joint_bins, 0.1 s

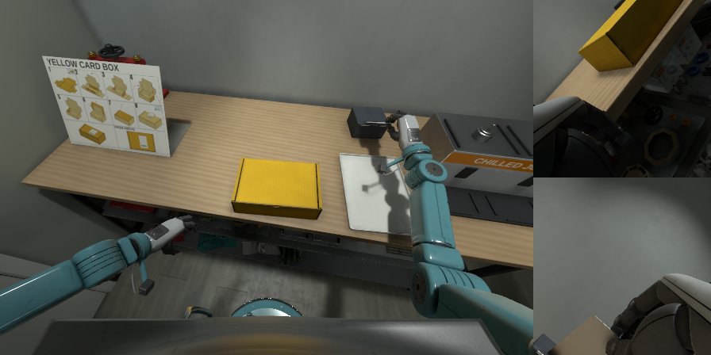R joints 26 15 14 74 102 -14 -92, 673 -405 898, 85 -4 -52, 52 -2 85, 0, tips 15 44 123, 21 55 125, 5 55 125. L joints -8 62 -31 125 13 -31 34, 344 242 742, 12 -7 -99, -86 49 -14, 52, tips 15 -13 124, 21 -81 126, 4 -80 125. Torso joints 285. Base. Head 0 54. Camera 149 0 1330, 58 0 -81, 0 -100 0

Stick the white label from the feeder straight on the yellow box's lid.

120 152 103 140 139 153 145 1 128 128 128 128 128 128 128 128 128 128 128 128 128 128 128 128 138 128 128 128 128 128 128 128 128 128 128 128 128 128 128 128
